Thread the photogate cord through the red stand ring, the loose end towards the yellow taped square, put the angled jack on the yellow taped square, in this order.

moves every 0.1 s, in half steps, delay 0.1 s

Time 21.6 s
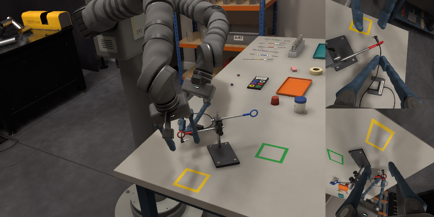C528 R499632447518593532402521494056e487533500 L499639471460581456413482547002e540578581

hold
hold
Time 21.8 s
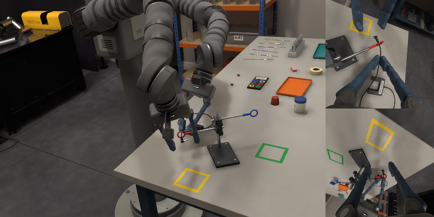C528 R499632447518593532402521494056e487533500 L499639471460581456413482547002e540578581

hold
hold
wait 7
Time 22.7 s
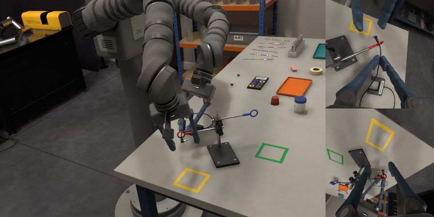C528 R499632447518593532402521494056e487533500 L499639471460581456413482547002e540578581

hold
hold
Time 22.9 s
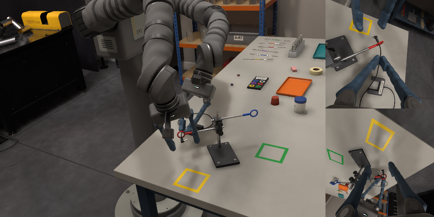C528 R499632447518593532402521494056e487533500 L499639471460581456413482547002e540578581

hold
hold
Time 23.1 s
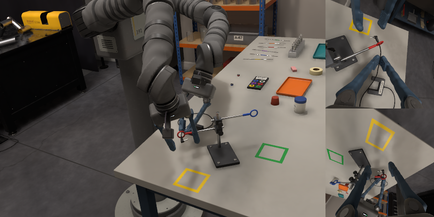C528 R499632447518593532402521494056e487533500 L499639471460581456413482547002e540578581

hold
hold
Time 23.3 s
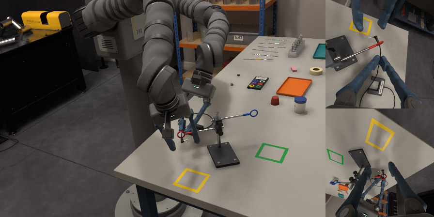C528 R499632447518593532402521494056e487533500 L499639471460581456413482547002e540578581

hold
hold
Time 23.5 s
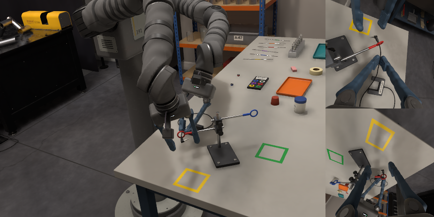C528 R499632447518593532402521494056e487533500 L499639471460581456413482547002e540578581

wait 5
R501504503494504498488
R500506504489506496500e521496528
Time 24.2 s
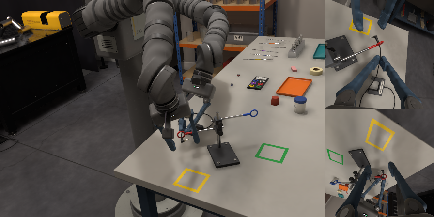C528 R499632447518593532402521494056e487533500 L499639471460581456413482547002e540578581

R503508508480512490500e537496547
R503508508473516487500e543490560
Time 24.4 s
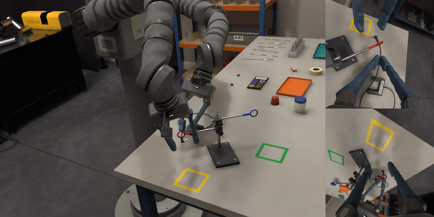C528 R499633447521594527403523496044e490533504 L499639471460581456413482547002e540578581

R503508508469518486500
R503508510467520487500
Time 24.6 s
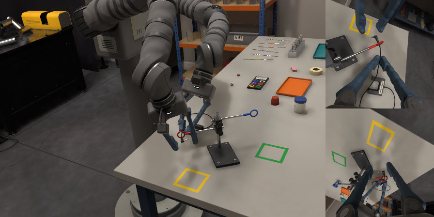C528 R499634448527595517404527499044e493531509 L499639471460581456413482547002e540578581

R502510516470518488500
R502514522476516490500
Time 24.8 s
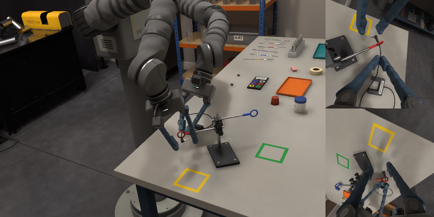C528 R500634449531595507405531501044e496530514 L499639471460581456413482547002e540578581

R501512526485510494500
R499510525
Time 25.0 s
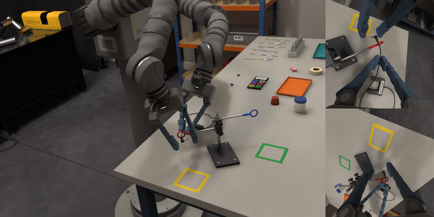C528 R500635451533594502406533503044e497530517 L499639471460581456413482547002e540578581

R501508520
R501506513
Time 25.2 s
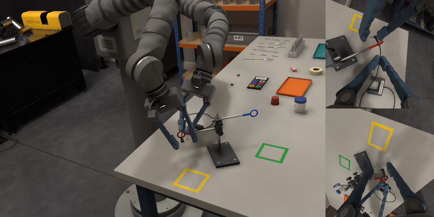C528 R500636453534594499406534503044e499529520 L499639471460581456413482547002e540578581

R501504509
hold
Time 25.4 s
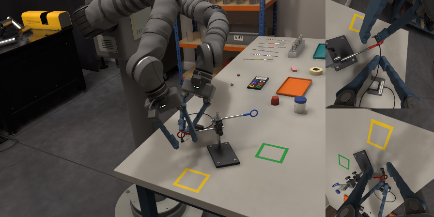C528 R500637454534594499406534503044e499529521 L499639471460581456413482547002e540578581

hold
hold
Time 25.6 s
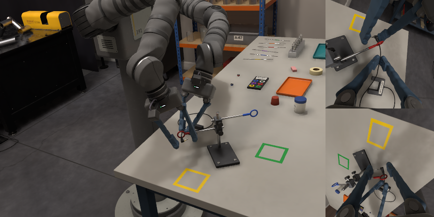C528 R500637454534594499406534503044e499529521 L499639471460581456413482547002e540578581

R500500500500500500460
R500500500498500499460
R500500500498500499460
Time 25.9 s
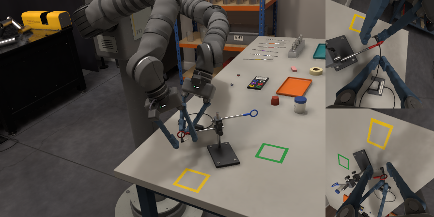C528 R500637454534594499406534503044e499529521 L499639471460581456413482547002e540578581

hold
R500500500500500500460
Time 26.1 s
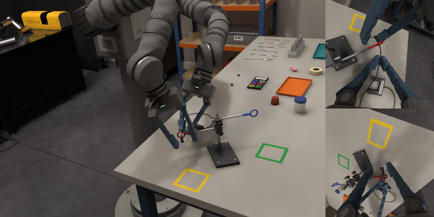C528 R500637454534594499406534503040e499529521 L499639471460581456413482547002e540578581

hold
hold
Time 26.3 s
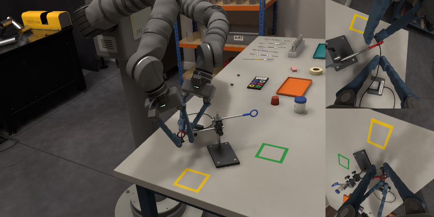C528 R500637454534594499406534503023e499529521 L499639471460581456413482547002e540578581

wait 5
L500500500500500500514
hold
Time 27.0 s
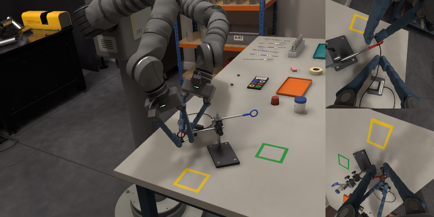C528 R500637454534594499406534503023e499529521 L499639471460581456413482547002e540578581

hold
hold
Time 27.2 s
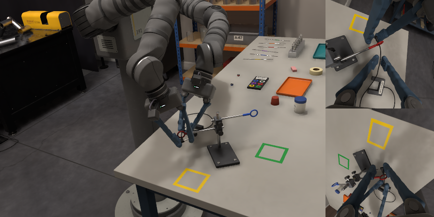C528 R500637454534594499406534503023e499529521 L499639471460581456413482547016e540578581

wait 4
L501496503
L505492504
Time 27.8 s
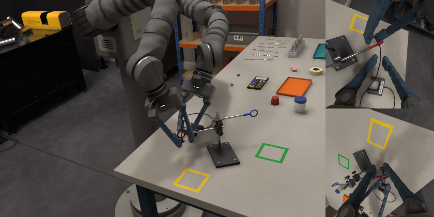C528 R500637454534594499406534503023e499529521 L499639471460581456413482547016e540578581

R500500496 L509482510
R500500489500498504500 L515468517
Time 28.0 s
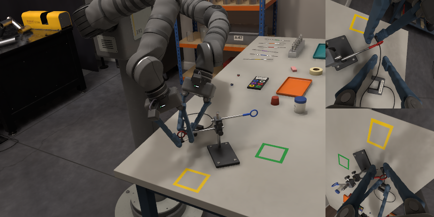C528 R500637454534594499406534503023e499529521 L499638472460581456413482547016e541577582

R502500477502496507500 L519454527
R505500461500494511500 L519444540
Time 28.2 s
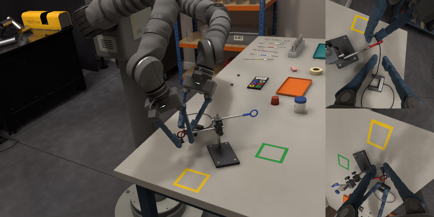C528 R500637453533594499406533503023e499530521 L500636473460581456413483547016e542576583

R505504448500492515500 L514436553
R505510438499490519500 L505432564
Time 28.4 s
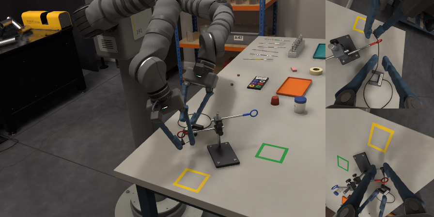C528 R500637449529596501404529500023e499532518 L502630478460581456413483546016e549572587

R507514432498490521500 L498432566
R509518428498490521500 L494438564
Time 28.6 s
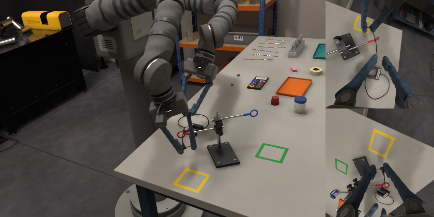C528 R501637445525597501403525498023e499534517 L502625482461581456413483546016e552570589

R509522424498490521500 L493450551
R507524421498488521500 L496466537
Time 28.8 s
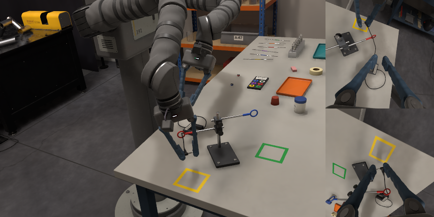C528 R502639437517599502402517494023e498541511 L502619488461581456413483546016e558565595

R507524421496488522500 L496480522
R509524422496488522500
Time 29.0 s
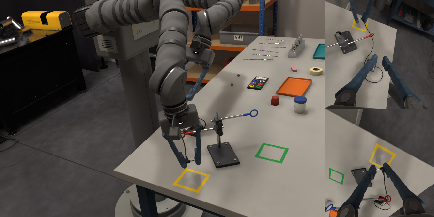C528 R502641432512599502401512492023e497544509 L501617490461581456413483546016e559564596

R508522430495490519500
R507518445497492514500
